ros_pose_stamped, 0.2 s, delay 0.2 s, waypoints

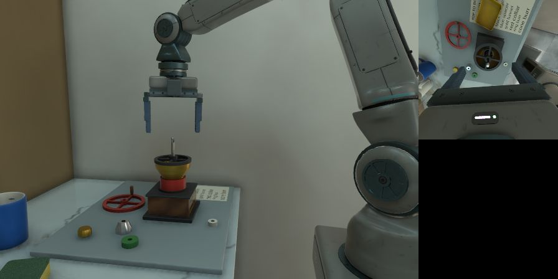R 509 -136 229, 1 0 -100, -91 -41 -1, 107. Camera 257 504 316, 24 -96 -17, -97 -25 1
pose: {position: {x: 0.5091, y: -0.1360, z: 0.2287}, orientation: {x: -0.841, y: 0.541, z: -0.002, w: 0.003}}
gripper: {position: 0.1073}

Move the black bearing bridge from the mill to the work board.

pose: {position: {x: 0.5092, y: -0.1352, z: 0.2195}, orientation: {x: -0.842, y: 0.540, z: -0.002, w: 0.000}}
